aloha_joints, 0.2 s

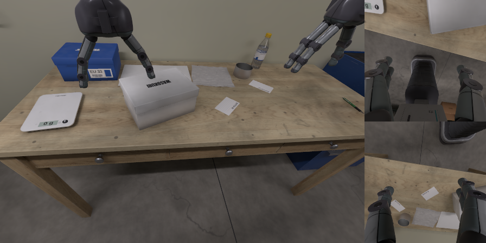R joints 19 129 2 86 -52 100 89, 467 -492 318, 0 0 -100, 0 100 0, 126, tips 0 -75 146, 12 74 147, -12 74 147. L joints 154 10 -113 84 140 -87 153, 565 -9 276, 0 0 -100, 0 -100 0, 126, tips 0 75 145, 12 -74 147, -12 -74 147. Torso joints 165. Camera 209 -32 469, 65 -27 -71, -32 -95 7
[2.679, 0.166, -1.971, 1.473, 2.445, -1.512, 2.667, 1.00, 0.000, 0.075, 0.145, 0.012, -0.074, 0.147, -0.012, -0.074, 0.147, 0.330, 2.247, 0.043, 1.508, -0.899, 1.738, 1.550, 1.00, 0.000, -0.075, 0.146, 0.012, 0.074, 0.147, -0.012, 0.074, 0.147, 0.165]

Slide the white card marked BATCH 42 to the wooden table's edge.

[2.678, 0.166, -1.971, 1.472, 2.445, -1.513, 2.666, 1.00, 0.000, 0.075, 0.145, 0.012, -0.074, 0.147, -0.012, -0.074, 0.147, 0.290, 2.246, 0.066, 1.494, -0.900, 1.727, 1.492, 1.00, 0.000, -0.075, 0.146, 0.012, 0.074, 0.147, -0.012, 0.074, 0.147, 0.165]
